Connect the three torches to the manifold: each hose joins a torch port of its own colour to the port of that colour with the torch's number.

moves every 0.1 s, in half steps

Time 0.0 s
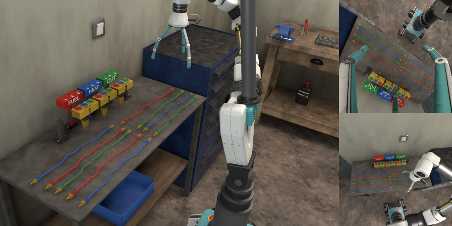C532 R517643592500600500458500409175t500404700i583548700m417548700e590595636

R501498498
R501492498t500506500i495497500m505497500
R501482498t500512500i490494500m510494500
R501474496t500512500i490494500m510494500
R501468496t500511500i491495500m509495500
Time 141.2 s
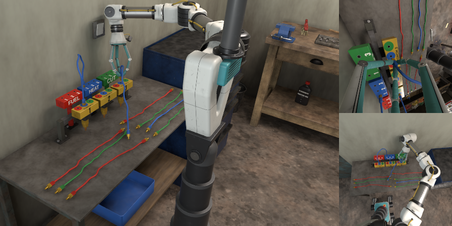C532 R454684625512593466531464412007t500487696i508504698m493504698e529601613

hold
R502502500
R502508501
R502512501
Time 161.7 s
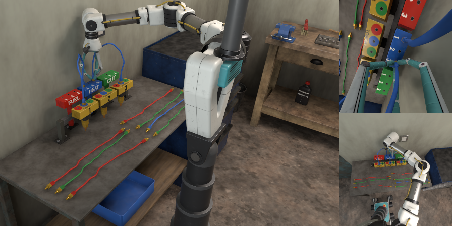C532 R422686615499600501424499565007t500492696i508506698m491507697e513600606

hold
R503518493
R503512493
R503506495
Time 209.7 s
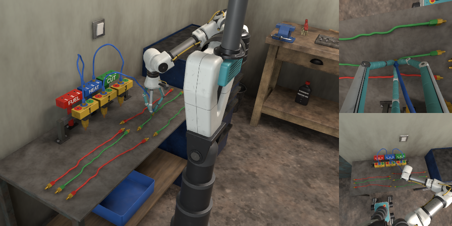C532 R496724610504600505408505462007t500491697i509506698m492506699e572607618

Ri458475474
Rt500531485
R499488496500498500500
R497474497498496500500
R495452495498490500500
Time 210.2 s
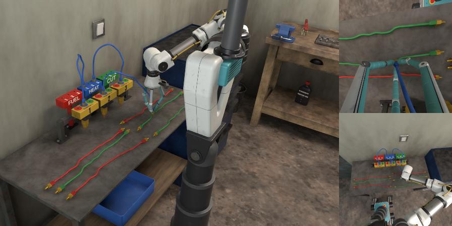C532 R496723610504600504408505460007t500491697i510506698m492506699e573606618

R492428494498486500500
R486404491496480501500e522466499
R479380489496472501500
R470364486494466501500
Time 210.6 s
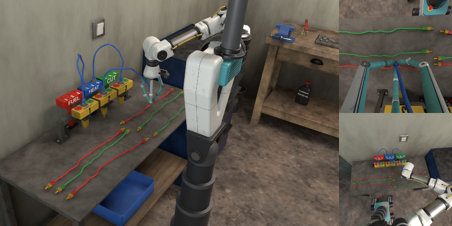C532 R494711609502600503412504452007t500491697i510506698m492506699e576602618

R463356484494460501500
R457352483495456503500
R453350482495452503500
R448350481495450503500e480454501
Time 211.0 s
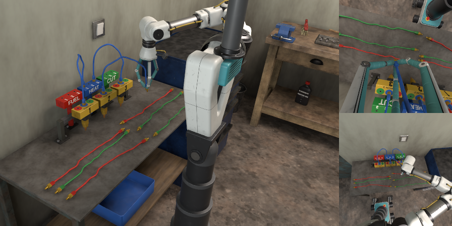C532 R486685607500600500428500431007t500491697i510506698m492506699e576596618

R446350482497450503500e471448501
R444352482497448503500e465448500
R442354481497448503500t500531486i457475474m543475473e454448498
R436356482497448505500e452448497
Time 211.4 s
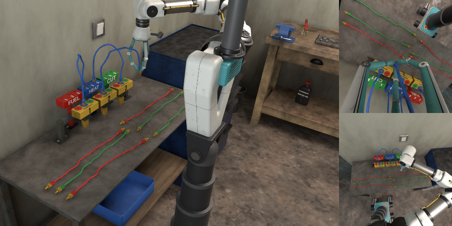C532 R477662604498600498450497413007t500491697i510506698m492506699e570588618

R428360482499450504500e439444494
R414374483499454504500e424446491
R394396484501458504500e405448487
R375422490501466506500e389458483
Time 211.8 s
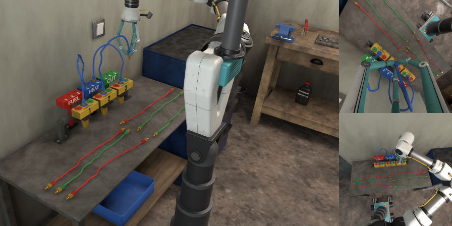C532 R463643602497600496473496404007t500491697i510506698m492506699e558579617

R360448500501472506500e382468478
R354468507502478508500e377480473
R349482515500484508500e378494469
R350498519498486509500e379506465
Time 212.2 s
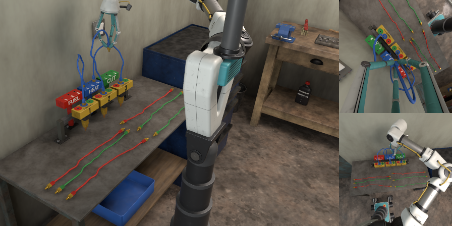C532 R439638604494600496485495401007t500491697i510506698m492506699e538574612

R353518522496488509500e378518461
R373550519494490508500e393532463
R405588514493494506500e416550474
R443620509492496502500t500530487i457475473m543474472e443564487
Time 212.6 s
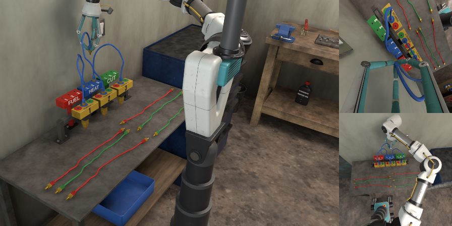C532 R420647607492599491491490401007t500491697i510506698m492506699e519578606

R472640504492498500500e469572497
R490640502492498500500e480572503
R498632500494500499500e486568503
R500612498496500499500e484558500
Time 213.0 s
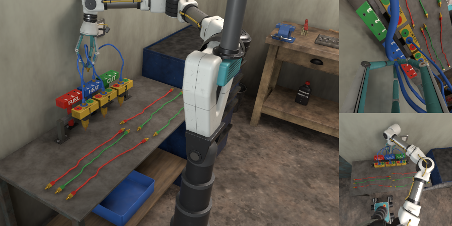C532 R417669607493599487492486401007t500491698i510505698m493505698e515588606

R498590499
R498562499i456477473
R500534498
hold
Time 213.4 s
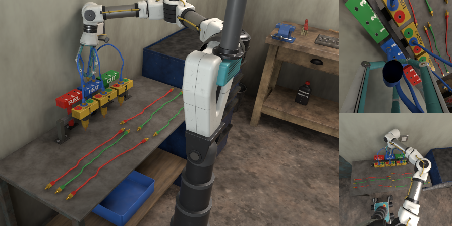C532 R417679608493599486491485401007t500491698i510505698m493506698e513594606

hold
hold
hold
R499502496505500497500
R499506496509500494500
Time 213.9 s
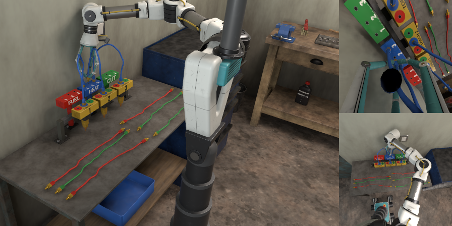C532 R417680608493599486491486401007t500491698i510505698m493506698e513594606

R499510496
R499512496505500497500t500533484i458476475m541475474
R501514498
R503516497
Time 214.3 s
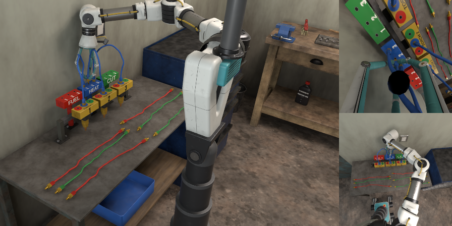C532 R417682608496599490491489401007t500491697i511505698m493506698e511595604

R501518498
R501518498
R501514498
Rt500525489i463495482m515472485
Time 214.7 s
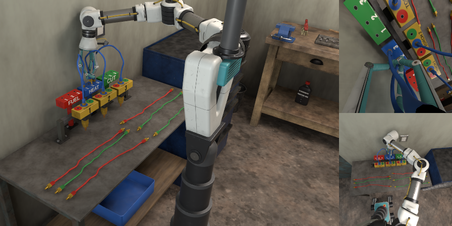C532 R417685608495599490491490401032t500514687i489478684m530499681e511597604

R503502495t500504501i488508500m495487503
Rt500496505i498513507m486492509
Rt500491508i505517510m479496512
Ri504517508m480496511
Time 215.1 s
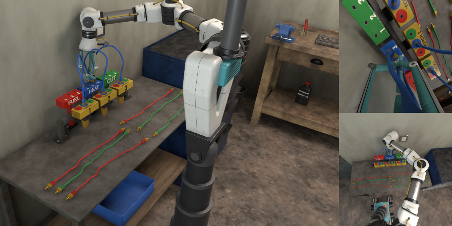C532 R417685608495599490491490401031t500514690i489479687m529499685e511597604

Rt500491507i504517508m480496510
hold
Ri504517508m480495509
Rt500491505i505517507m479495508
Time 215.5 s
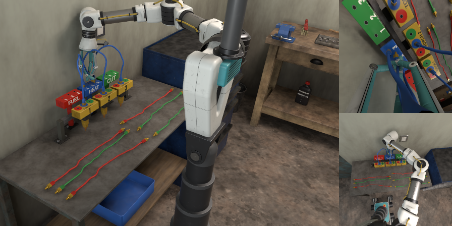C532 R417685608496599490491490401027t500513694i492480691m526501689e511597604

R499508496t500491505i504517507m479496509
R497510497i505518507m478496509
R495512497
R495512495
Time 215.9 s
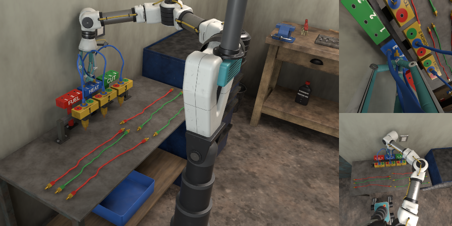C532 R416685608496599490491490401024t500511696i493480692m523504692e510597604

R497510495t500492504i505519507m480494507
Rt500492503m483493505
Rm485493504
hold
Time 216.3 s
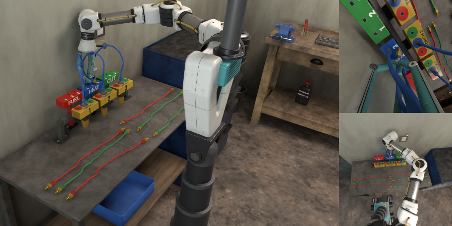C532 R416687608496599490491490401018t500509697i495481694m516506696e509598603

R501500498
hold
R501500498
R501504498
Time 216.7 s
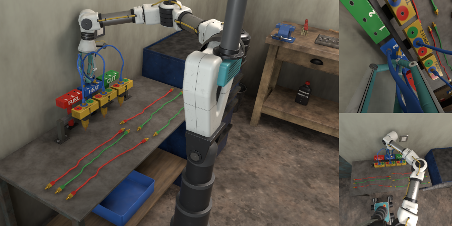C532 R416687608496599490491490401018t500509697i495481694m516506696e509598603

R499508496
R499512496
R497514497i503518505
R499512496t500488503i510519506m480499504
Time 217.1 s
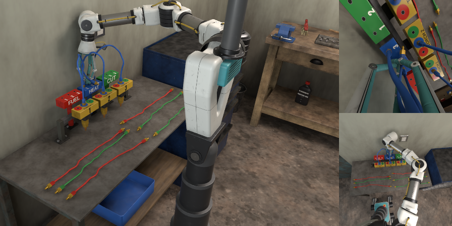C532 R415688608496599490491490401011t500507697i500487697m516503695e509599603

Rt500484502i512521503m471503505
Ri513524503m466504506
Ri511521504m475503507
Ri506516505m480501507
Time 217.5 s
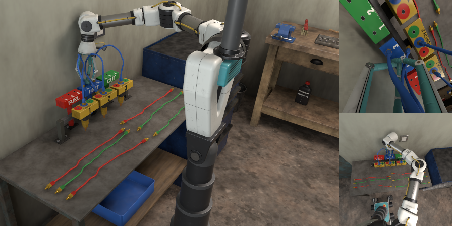C532 R415689608495599490491490401005t500503696i506489694m510506693e508599603

Ri504514505m483499506
Ri503514505
R501498498t500485504i506516505m480501506
R501496498t500480503i510519505m475504506
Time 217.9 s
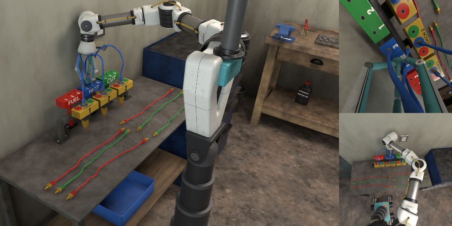C532 R415689607495599490491490401002t500496697i510495697m500506697e508599603

R503494497t500481503i510519504m477507505
R503496497t500485502i507512501m490503501
R504496499t500488502i506508501
R504496499t500489502i501502500m498499500
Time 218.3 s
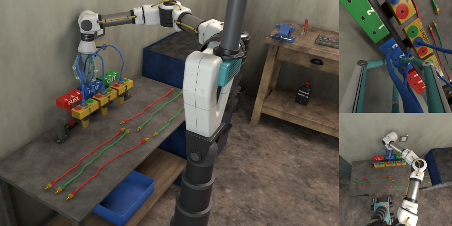C532 R415688607495599490491490401028t500481698i519512699m483510699e509599603

R504494499i499499500
R508490500t500493502i499498500e505492503
R510486500t500495502
R515482501t500498501
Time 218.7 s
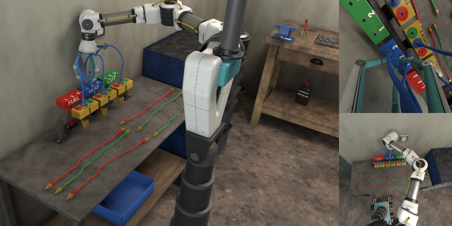C532 R416687608496599490491490401032t500474701i518511699m482510699e510598604

R512480497t500502500
Rt500505499
Rt500505499
hold
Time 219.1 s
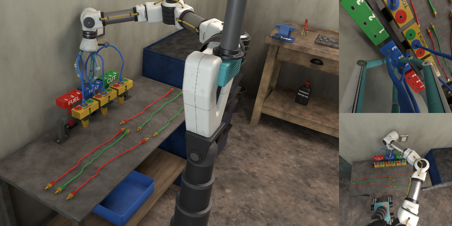C532 R417685608495599490491489401029t500479700i518511699m482510699e511596605

R501496498
hold
hold
hold
R501490494501504498500t500503500i498499500m502499500
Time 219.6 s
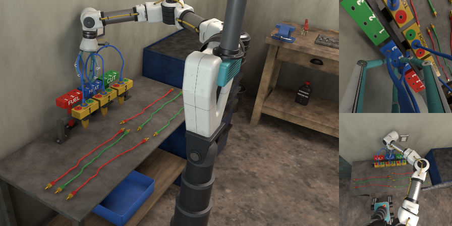C532 R417685608495599490491489401028t500479700i518511699m482510699e511596605

R502484491501506498500t500505499i495497499m505497499
R501478487501510496500t500515495i482489493m519489493
R503476487501512496500t500502500i498499500m502499500
R502476483501516494500t500496502i505503502m495503502
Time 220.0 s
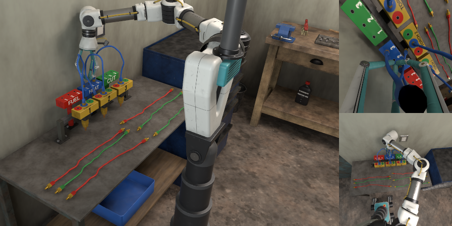C532 R418683607497599490487490401003t500490697i506504696m494503696e511595604

R504480481501520494500
R503484477502524491500i503502501
R503488477502524491500
R502490481503518493500
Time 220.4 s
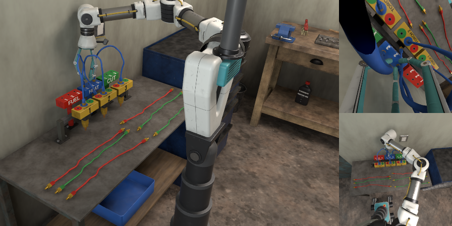C532 R418681605499600491477491403021t500483700i515509699m486508699e510593603

hold
hold
hold
hold
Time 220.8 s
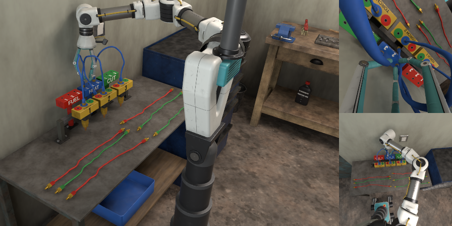C532 R418680603501600492471493405021t500483700i515509699m486508699e509593603

hold
R500488500500494502500t500499500i501500501m499501501
R501478504500488502500t500498500i502501501m498501501
R500470508501480504500t500497499i502501500m498501500
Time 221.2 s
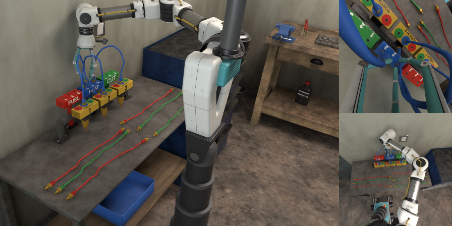C532 R418679603501600492473492404023t500482700i516509700m484509700e509593603

R500468508501476504500i502501500e502488500
R497472505501470506500e500490500
R498476500503464505500t500500501e500492500
R497482497503460505500t500501501e500498500
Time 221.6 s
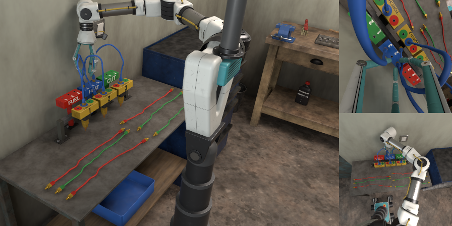C532 R418675605499600492488492401027t500480699i517510700m483510699e510591603

R499484494503458505500e498500500
R498486492501460504500i499500500e498500499
R498488492501462504500
R498492492500472502500
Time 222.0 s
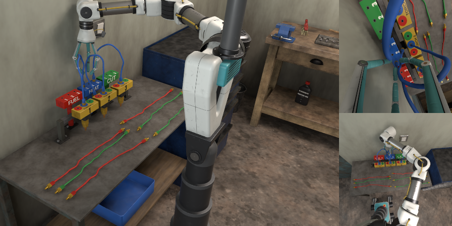C532 R417673605499600493510493401026t500481700i517510700m483509699e510590603

hold
hold
R501496496
Rm501501500
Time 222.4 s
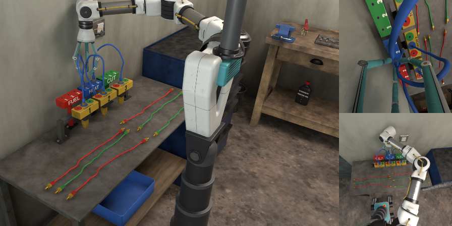C532 R417673604499600493517493402025t500481700i516510700m483509699e510590603

hold
hold
R504496493498496500500
R506494488496490501500m500502501
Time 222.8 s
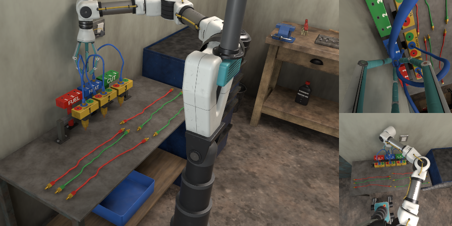C532 R417673604499600493518493402025t500481700i516510700m483509699e510590603

R509494486494486499500
R509494484492486500500
R507494486494490499500m501503500
hold
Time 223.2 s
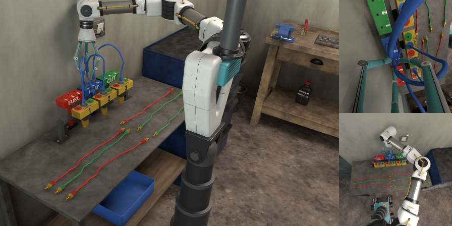C532 R418672602499599489525489404025t500481700i516510700m483508700e510591604

hold
Rm501505500
Rm501505499
hold
Rt500503500i497498500m504502500
R501494496t500506500i495497500m504500501
R501490494t500506500i495497500
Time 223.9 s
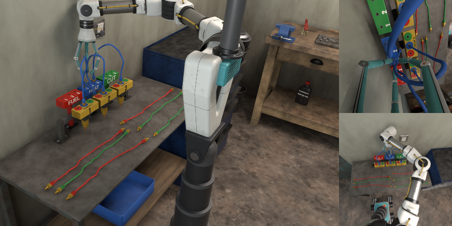C532 R418672602500599489525489404021t500483700i515508700m485507699e510591604

Rt500506500i495497500m505499500
R501490496t500506500i495497500m507499500
R501494496t500506500i495497500
Rt500506500i495497500m507499500
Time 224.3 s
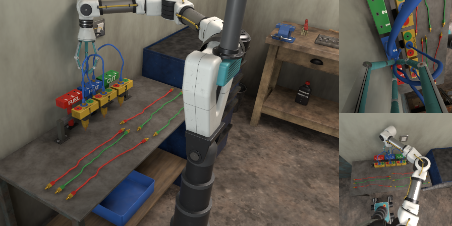C532 R418671602499599488525489404006t500491700i507504700m489504701e510590604

Rt500506500i495497500m508498499
Rt500507499i494496499m509498499
Rt500503498i493496498m510497498
Rt500508497i493495497m510497496
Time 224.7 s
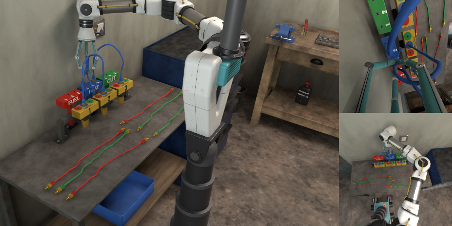C532 R418671602499599488525489404004t500492701i506504701m490503702e510590604

Rt500515494i484491492m519492492
Rt500523491i475486487m527487487
Rt500525490i472484485m530485485
hold
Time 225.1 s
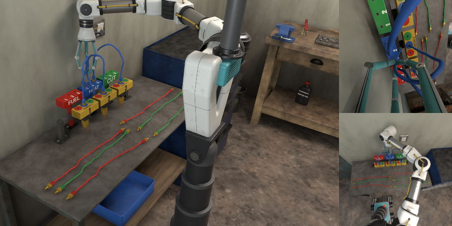C532 R418671602499599488525489404004t500493701i506504701m490504701e510590604

hold
hold
hold
R504486499502502500500
